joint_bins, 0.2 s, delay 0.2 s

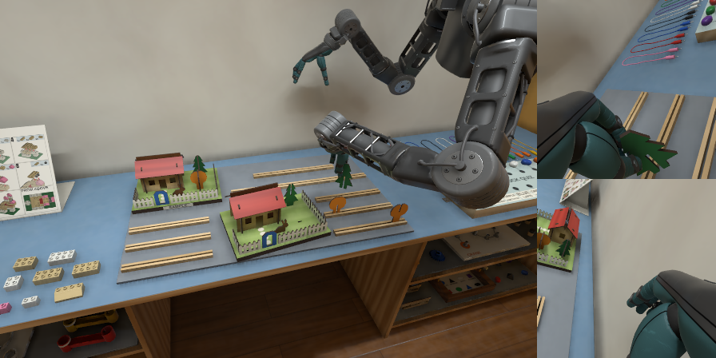R joints 11 19 -22 132 7 -101 30, 459 -160 356, 0 0 -100, 100 0 0, 96, tips 15 -12 123, 21 106 124, 4 106 125, -13 107 122. L joints 6 47 -41 115 71 -66 -62, 307 133 161, -1 -1 -100, 17 98 -1, 1, tips 21 -43 124, 22 -57 124, 4 -60 126, -10 -40 67. Torso joints 604. Base. Camera 310 996 705, 21 -80 -57, -96 -26 0

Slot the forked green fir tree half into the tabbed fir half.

128 128 128 128 128 128 128 255 128 128 128 128 128 128 128 128 128 128 128 128 153 117 123 105 141 101 99 0 128 128 128 128 128 128 128 128 128 128 128 128 128 128 128 128
